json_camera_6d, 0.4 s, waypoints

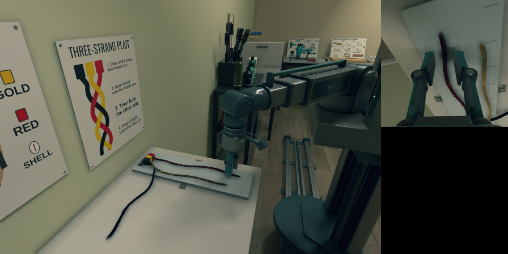R 140 137 737, 2 90 44, -56 37 -74, 28. Base. Camera 1271, -2 -90 -43
{"arm": {"position": [0.140, 0.137, 0.737], "rotation": [0.826, 0.231, -0.515, -0.564, 0.371, -0.738], "gripper": 0.028}, "base": [0.000, 0.000, 0.000]}

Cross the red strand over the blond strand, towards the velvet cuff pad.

{"arm": {"position": [0.144, 0.151, 0.740], "rotation": [0.770, 0.264, -0.581, -0.637, 0.349, -0.687], "gripper": 0.028}, "base": [0.000, 0.000, 0.000]}
